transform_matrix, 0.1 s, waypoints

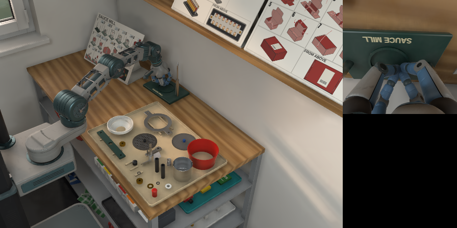R 829 182 38, 32 5 -95, 58 78 23, 0, tips 0 -7 157, 14 0 158, 0 9 157, -14 0 158. Base. Camera -222 -1282 1263, 47 62 -63, 80 -60 1
matrix: -0.751 0.578 0.320 0.829 0.622 0.782 0.047 0.182 -0.223 0.234 -0.946 0.038; gripper: 0.000; thumb: 0.000 -0.007 0.157; index: 0.014 0.000 0.158; middle: 0.000 0.009 0.157; ring: -0.014 0.000 0.158
base: 0.000 0.000 0.000

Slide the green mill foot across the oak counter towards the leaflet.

matrix: -0.755 0.568 0.329 0.828 0.615 0.787 0.053 0.197 -0.229 0.242 -0.943 0.034; thumb: 0.000 -0.004 0.155; index: 0.009 0.000 0.155; middle: 0.000 0.004 0.155; ring: -0.009 0.000 0.156
base: 0.000 0.000 -0.003
